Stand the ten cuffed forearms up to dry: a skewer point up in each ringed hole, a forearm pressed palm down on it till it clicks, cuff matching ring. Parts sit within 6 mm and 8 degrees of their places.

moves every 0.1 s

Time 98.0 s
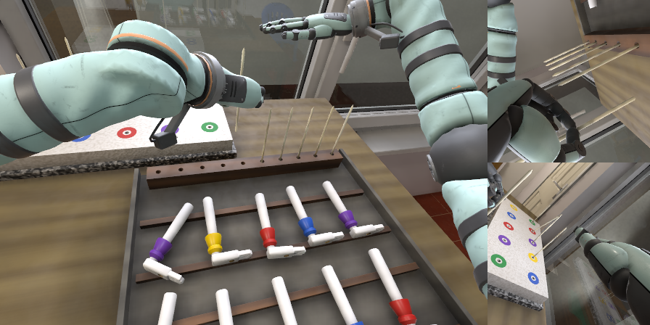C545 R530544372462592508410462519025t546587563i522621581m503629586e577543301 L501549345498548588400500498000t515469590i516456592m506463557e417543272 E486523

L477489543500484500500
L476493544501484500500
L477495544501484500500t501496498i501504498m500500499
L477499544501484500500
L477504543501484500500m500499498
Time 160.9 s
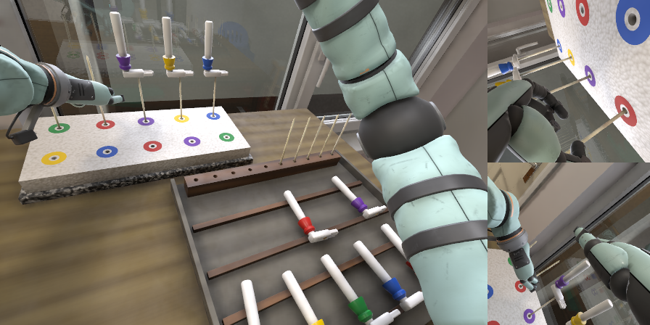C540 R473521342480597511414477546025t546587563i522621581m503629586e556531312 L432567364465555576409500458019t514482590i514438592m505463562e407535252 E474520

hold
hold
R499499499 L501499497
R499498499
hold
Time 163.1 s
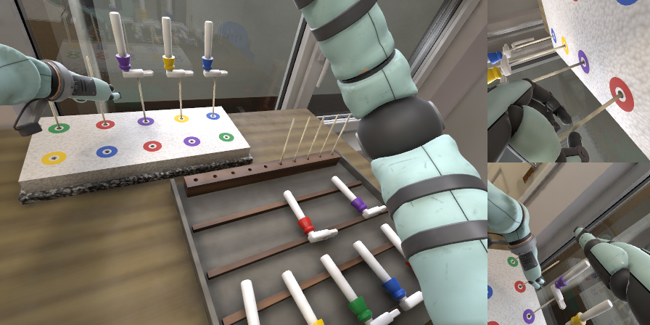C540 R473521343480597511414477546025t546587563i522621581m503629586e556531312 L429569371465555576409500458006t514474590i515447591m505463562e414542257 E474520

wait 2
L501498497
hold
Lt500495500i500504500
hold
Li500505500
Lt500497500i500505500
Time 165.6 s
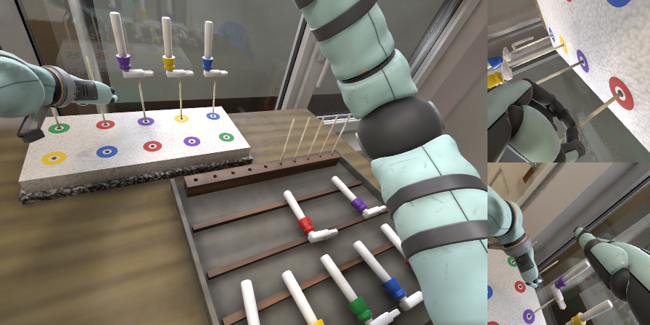C540 R473521343480597511414477546025t546587563i522621581m503629586e556531312 L430568370461546580410498457000t515467590i516456592m506463555e411540255 E474520

L505498491510500507500
L506500490509501506500
L506500491508501505500
L503500493506500504500
hold
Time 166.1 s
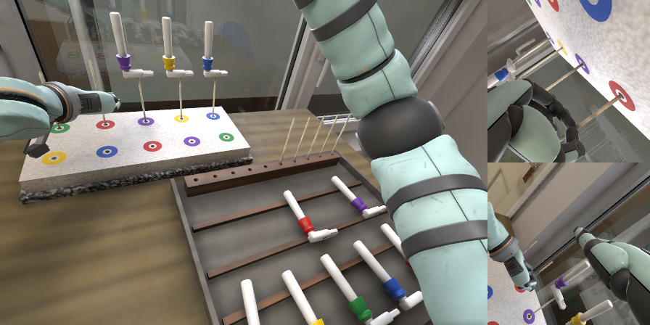C540 R473521343480597511414477546025t546587563i522621581m503629586e556531312 L432568368458530586410496457000t514468590i516456592m506463555e405544252 E474520

hold
hold
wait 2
L500500498
hold
hold
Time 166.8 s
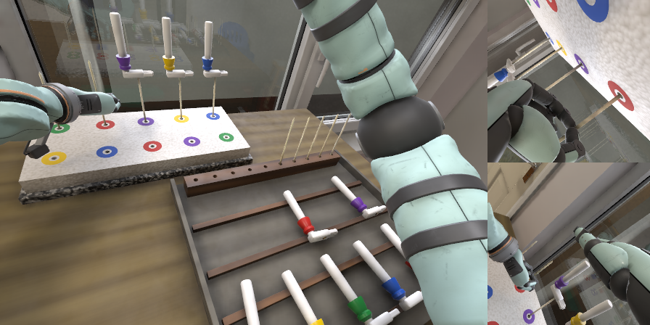C540 R473521343480597511414477546025t546587563i522621581m503629586e556531312 L431568368458530586410495457000t514468590i516456592m506463555e405544251 E474520

hold
R496512502500495502500 L501499498t501498499i500502499
R493527504501490504500 Lt500499500i500500501
R491535506502487506500 L501499498t500501500i500499500
R490536507502486506500 L502499496t500502500i500498500
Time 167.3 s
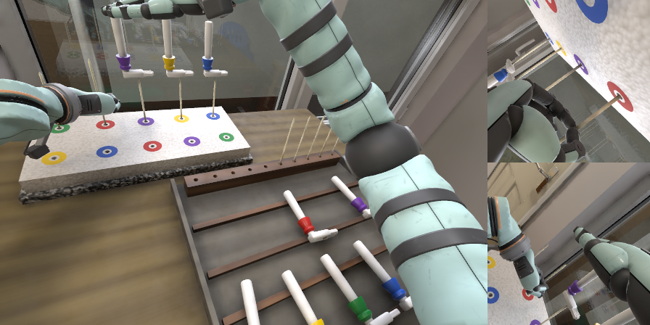C540 R469533345472595509410470532025t546587563i522621581m503629586e556541314 L432568367458530586410495457000t514468590i516455592m506463555e405544251 E474520

R492531506501488505500 L508499485t500503500i500497500
R494523504501491504500 L514499473t500503500i500496500
R496512500501495502500 L521498464494500497500t500505500i499493500m500500504
L529498461488501494500m500500505e491484492
L538499464484501493500m500500505e500479499
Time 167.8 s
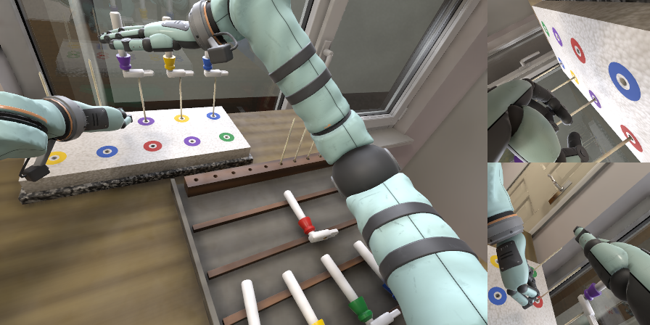C540 R467542347466594507408466521025t546587563i522621581m503629586e556552314 L443569351461542582409496459005t514474590i515448592m506464559e399545246 E474520

L544503469482501493500m500500504e509482507
L547505473482501492500e514484511
L548504476482501492500m500500502
L549504477482501492500
L549504477483501492500
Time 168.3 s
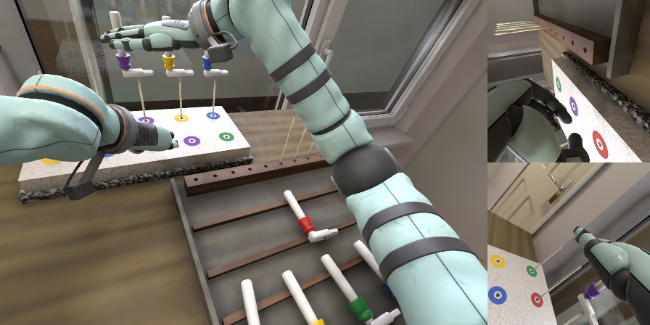C540 R467542347466594507408466521025t546587563i522621581m503629586e556551314 L470573337470572563408496462007t514475590i515447592m506464562e406536251 E474520

L549505478483502492500
R500498499 L547505479483502492500
L543504480484501493500
L538503481486501494500
L530502484489501495500
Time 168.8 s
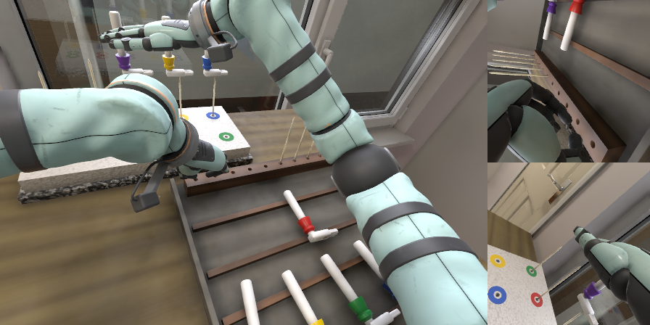C540 R467542347466594507408466521025t546587563i522621581m503629586e555551314 L494576326482590539406496465007t514475590i515447592m505464562e419533259 E474520

L521502488492501496500
L511500492496500498500
L503498496499500499500
hold
hold
hold
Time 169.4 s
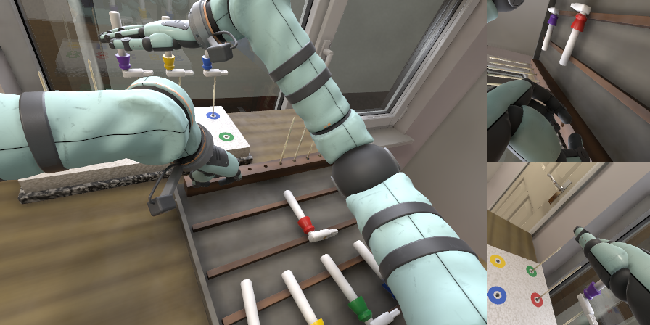C540 R467542347466594507408466521025t546587563i522621581m503629586e555551314 L498577323484593534406497465007t514475590i515447592m506464562e423533260 E474520

hold
R500498498 L499498500
L498498500
hold
hold
hold
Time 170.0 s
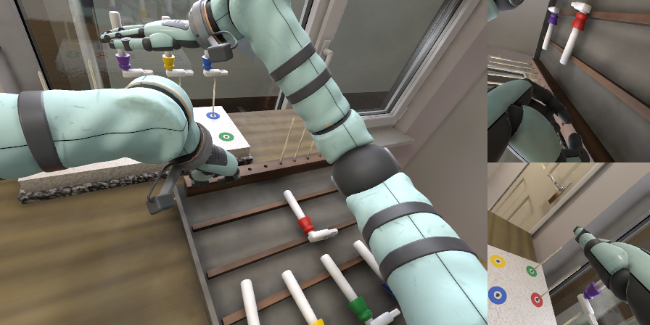C540 R467542347466594507408466521025t546587563i522621581m503629586e555551314 L498577324484593534406497465007t514475590i515447592m505464562e423534260 E474520

B500496500
B500483501
B499468501
B498457501
R507498501 B499456501
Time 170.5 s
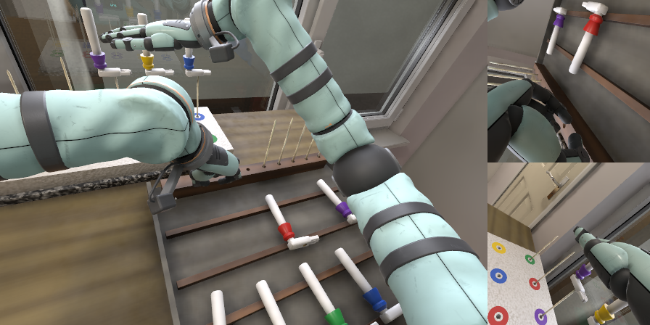C540 R467542347466594507409466521025t546587563i522621581m503629586e554551313 L498577324484593534406497465007t514475590i515447592m505464562e421534259 E474520

B499464501
B499479501
hold
hold
hold
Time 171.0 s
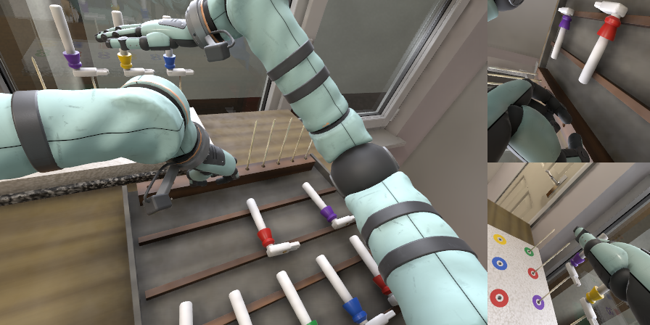C540 R466542347467594507408466521025t546587563i522621581m503629586e556551314 L497577324485593535406498465007t514475590i515447592m505464562e423534260 E474520

hold
hold
hold
hold
hold
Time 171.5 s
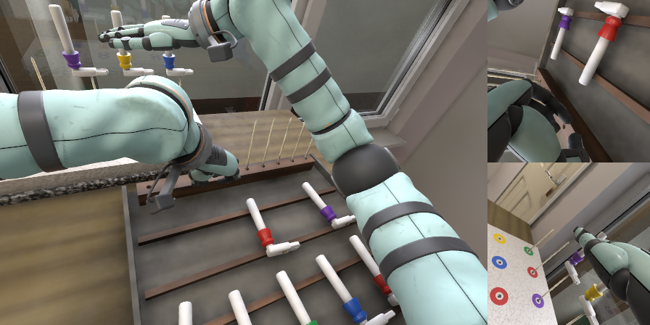C540 R467542347466594507408466521025t546587563i522621581m503629586e555551314 L498577324484593534406497465007t514475590i515447592m505464562e423534260 E474520

L509496492497500498500t500505500i499494499
L520494485493500497500t500508501i499492499
L528491481490501496500i499493500
L532488478488501495500t499504500
L535487475487501494500
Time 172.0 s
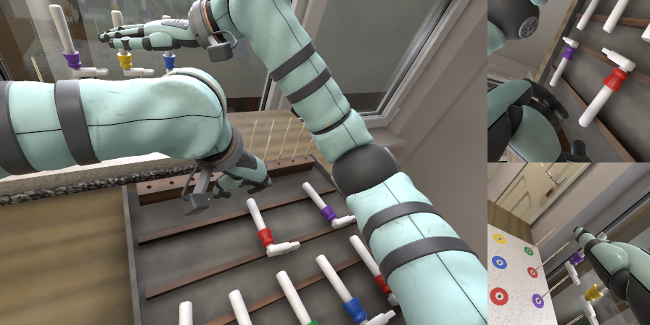C540 R467542347466594507408466521025t546587563i522621581m503629586e555551314 L511573314491598518406498467018t514482591i514439592m505464562e429531262 E474520

L535489475488501494500
L530498478489500495500
L523507483490500495500
L512514490493500496500
L503515496497500498500
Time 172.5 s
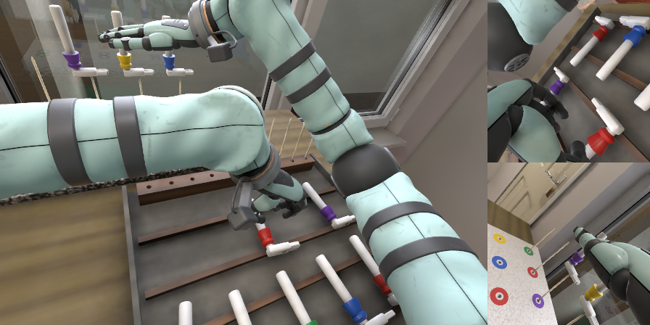C540 R467542347466594507409466521025t546587563i522621581m503629586e555551314 L524576306500600501406500467019t513482591i514439592m505464562e437534264 E474520

L500510498
hold
hold
hold
L500510499499500499500
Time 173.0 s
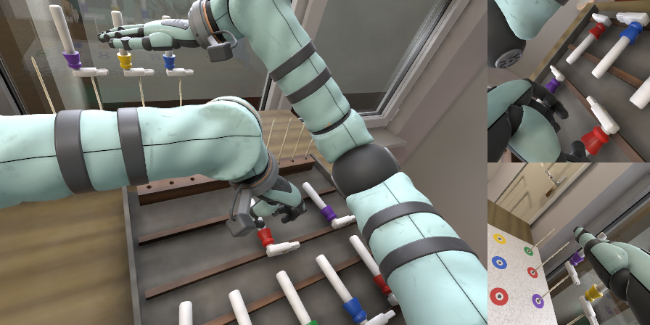C540 R467542347466594507409466521025t546587563i522621581m503629586e555551314 L524579306500600501406500467019t513482591i514439592m505464562e437536265 E474520

L500521500
L500521500
L500516499e501510501
L500511498
L499507498
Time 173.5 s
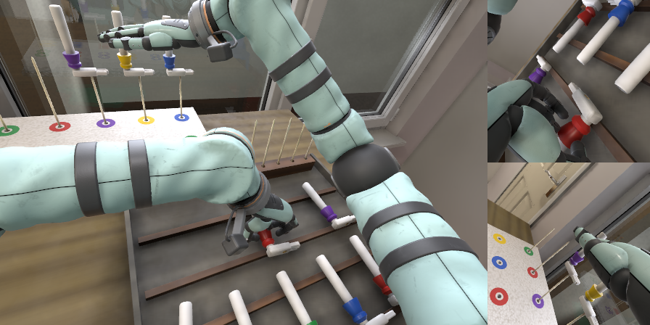C540 R467542347466594507409466521025t546587563i522621581m503629586e555551314 L524589306501600500406500467019t513482591i514439592m505464562e437541265 E474520

L499503498
hold
hold
Lm499500502
L500500499500501501500t501495500i500505500
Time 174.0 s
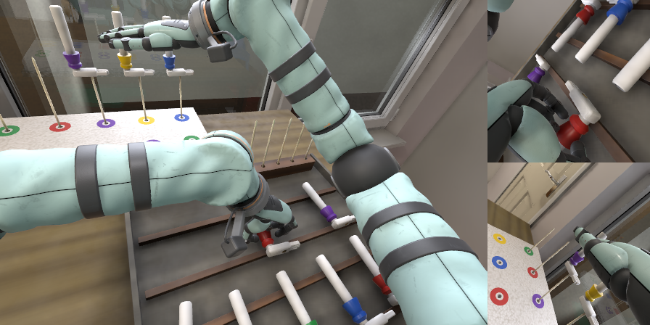C540 R467542347466594507408466521025t546587563i522621581m503629586e555551314 L524589306501600500405500467018t513482591i514439592m505464561e437542265 E474520

Lm500500502
L500501498i501505500
Lt500502500i501505500
Li501505500
Li500505500
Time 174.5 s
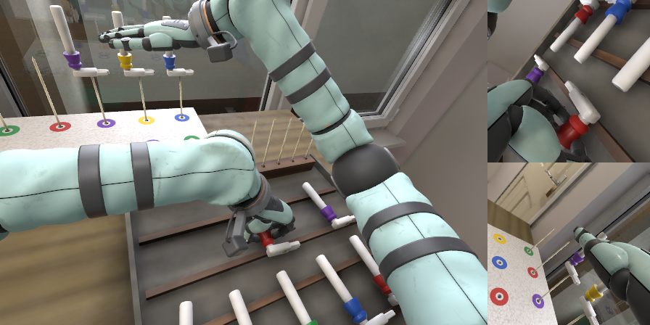C540 R467542347466594507408466521025t546587563i522621581m503629586e555551314 L525589306500600500405500468014t514482591i515447592m505464561e438542265 E474520

Li500505500
L499500499t500498499i500501499
Lt501494498i501504497m500499500
Lt501491498i502507496m500500498
Lm500500498
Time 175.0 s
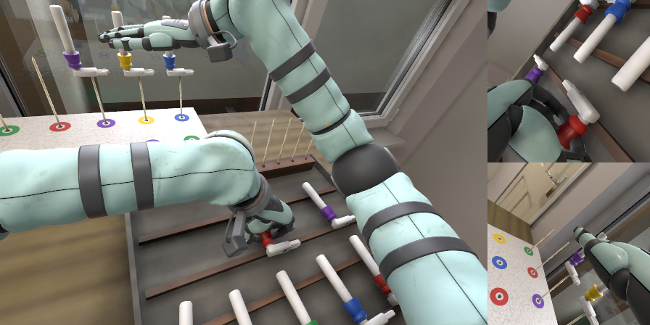C540 R467542347466594507408466521025t546587563i522621581m503629586e555551314 L524590306500600500405500468010t515479591i516449591m505463559e438542265 E474520

Lm500500497
Lt500494497
Li500507497m500500497
hold
hold
